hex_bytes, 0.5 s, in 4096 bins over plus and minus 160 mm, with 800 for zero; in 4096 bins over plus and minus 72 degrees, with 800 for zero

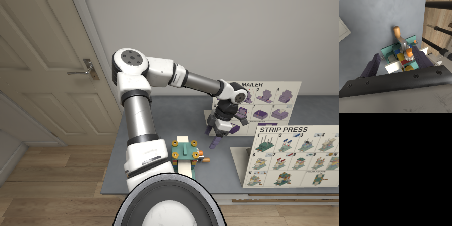R 179 534 299, -24 92 -30, 0 -31 -95, 80. Base. Head 0 50. Camera 674, 0 77 64, 100 0 0

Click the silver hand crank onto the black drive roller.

69078041A800800800458800800800800800
